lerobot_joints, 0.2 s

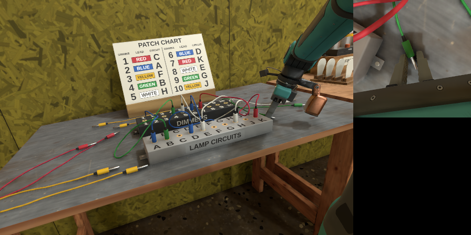R joints 48 -14 128 23 63 93, 415 -279 18, 32 17 -93, 47 -88 0, 18. Camera 4 355 312, 81 -46 -36, -53 -84 -11
{"j1.pos": 48.3, "j2.pos": -13.7, "j3.pos": 127.6, "j4.pos": 23.4, "j5.pos": 62.7, "j6.pos": 93.3, "grip.pos": 16}

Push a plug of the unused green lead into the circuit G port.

{"j1.pos": 42.3, "j2.pos": -12.5, "j3.pos": 125.6, "j4.pos": 12.0, "j5.pos": 63.4, "j6.pos": 104.5, "grip.pos": 25}
